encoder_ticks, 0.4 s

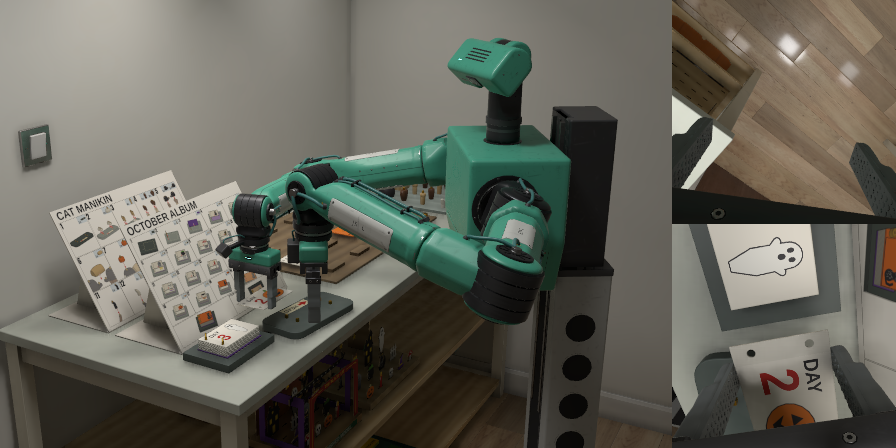R joints 78 16 -81 89 -102 95 13, 588 8 84, 0 0 -100, 86 -52 -1, 73. L joints 109 77 -92 118 102 -103 43, 457 407 252, 0 0 -100, 0 100 0, 110. Torso joints 582. Base. Camera 453 1839 876, -2 -95 -32, -100 2 0
2933,2226,1130,3062,890,3134,2197,73,3288,2922,1004,3393,3206,881,2533,110,582,0,0,2048

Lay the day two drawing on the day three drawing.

2956,2067,1122,2831,880,3110,2128,69,3289,2922,1004,3393,3207,881,2534,110,582,0,0,2048
